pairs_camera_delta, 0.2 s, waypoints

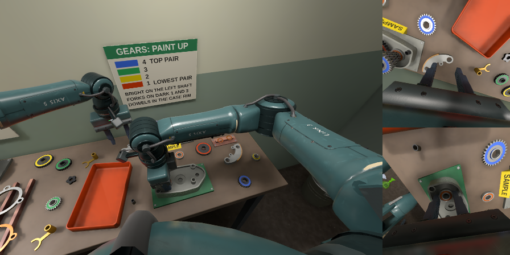R -74 162 486, 12 70 70, -18 -68 71, 32. L -252 39 574, 0 72 69, -91 29 -30, 45. Base. Camera 496, 0 -72 -69

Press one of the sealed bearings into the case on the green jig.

R: rotation rx=+0.1 ry=+0.1 rz=-0.2 grip=+4 | L: position x=+0 y=+0 z=+0 | base forward=+0 left=+0 turn_left=+0.0
